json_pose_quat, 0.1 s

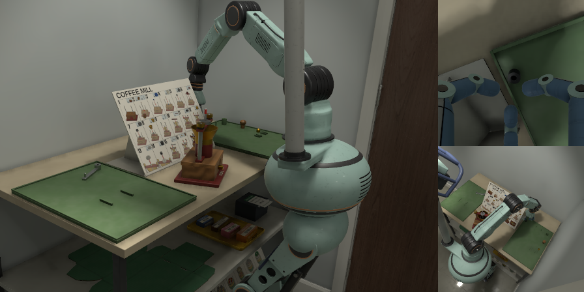R 547 -157 61, 0 10 -100, -77 -63 -6, 32, tips 0 -24 133, 21 12 133, -21 12 133. Base. Camera -533 1267 563, 52 -79 -32, -82 -56 6
{"arm": {"position": [0.547, -0.157, 0.061], "rotation": [0.044, -0.904, 0.425, 0.021], "gripper": 0.032, "thumb": [0.000, -0.024, 0.133], "index": [0.021, 0.012, 0.133], "middle": [-0.021, 0.012, 0.133]}, "base": [0.000, 0.000, 0.000]}

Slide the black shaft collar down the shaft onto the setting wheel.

{"arm": {"position": [0.547, -0.158, 0.061], "rotation": [0.053, -0.892, 0.448, 0.025], "index": [0.020, 0.012, 0.133]}}
